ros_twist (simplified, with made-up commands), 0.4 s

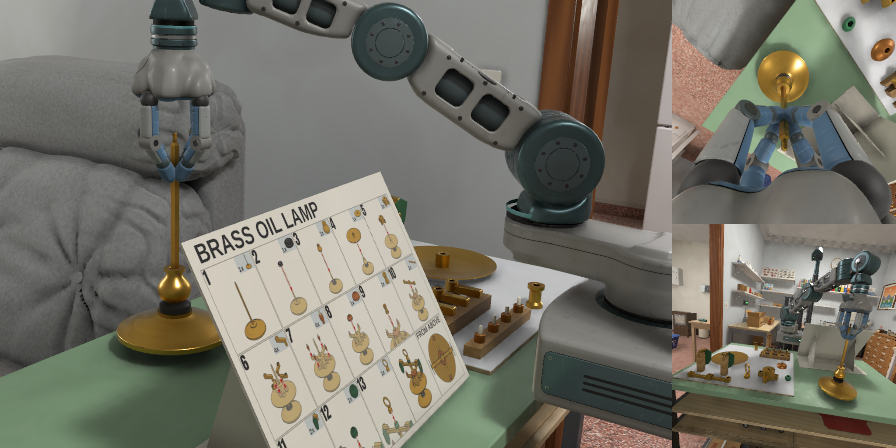R 655 241 259, 0 0 -100, -100 0 0, 1, tips 0 -11 156, 11 0 156, 0 9 157, -9 0 158. Base. Camera -136 1074 498, 52 -81 -26, -84 -55 4

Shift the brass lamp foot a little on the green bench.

twist: {linear: {x: -0.047, y: -0.022, z: 0.000}, angular: {x: 0.00, y: 0.00, z: 0.00}}
gripper: {position: 0.000}
thumb: {thumb_x: 0.000, thumb_y: 0.000, thumb_z: 0.000}
index: {index_x: 0.000, index_y: 0.000, index_z: 0.000}
middle: {middle_x: 0.000, middle_y: 0.000, middle_z: 0.000}
ring: {ring_x: 0.000, ring_y: 0.000, ring_z: 0.000}
cmd_vel: {linear: {x: 0.000, y: 0.000}, angular: {z: 0.000}}
